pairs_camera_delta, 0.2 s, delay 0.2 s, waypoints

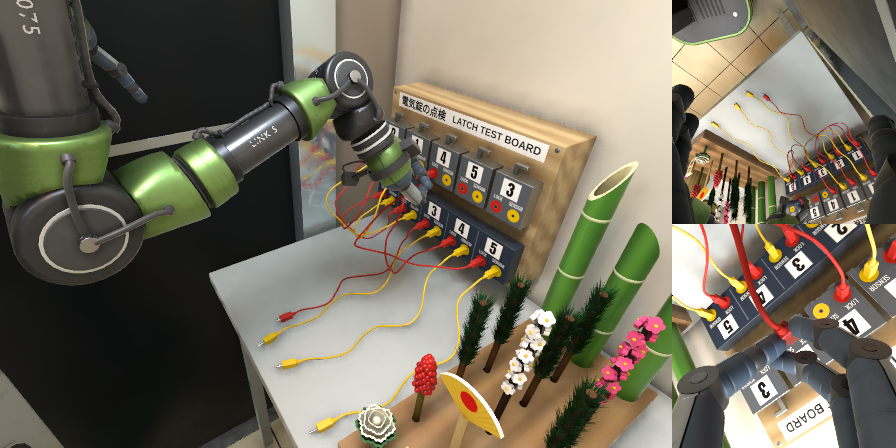R 146 -66 655, 58 25 77, -19 -88 43, 0, tips 0 -7 143, 12 12 147, -12 -5 141. L -344 -167 579, 21 75 62, 21 -66 72, 126, tips 0 75 145, 12 -74 147, -12 -74 147. Base. Camera 1370, 0 -83 -56

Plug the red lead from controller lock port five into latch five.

R: position x=+43 y=+11 z=+38 rotation rx=-1.3 ry=-0.5 rz=-0.2 thumb thumb_x=+0 thumb_y=+11 thumb_z=-5 index index_x=+0 index_y=-25 index_z=-13 middle middle_x=+0 middle_y=-1 middle_z=-1 | L: position x=+0 y=+0 z=+0 | base forward=+0 left=+0 turn_left=+0.0
